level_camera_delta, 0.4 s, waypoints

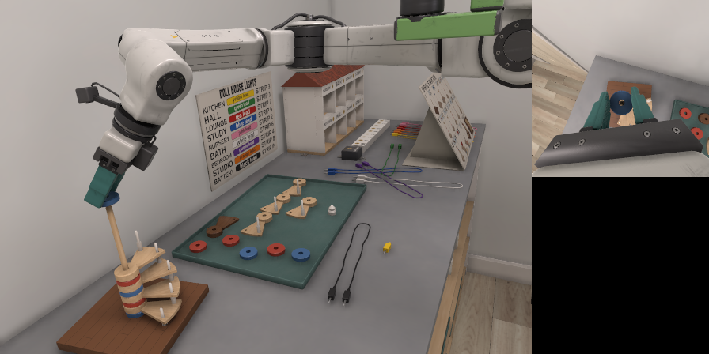R -294 240 586, -60 80 2, 4 0 100, 38. Base. Camera 509, -4 38 92, 100 10 0

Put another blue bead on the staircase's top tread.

R500573500500500500492 B500500500
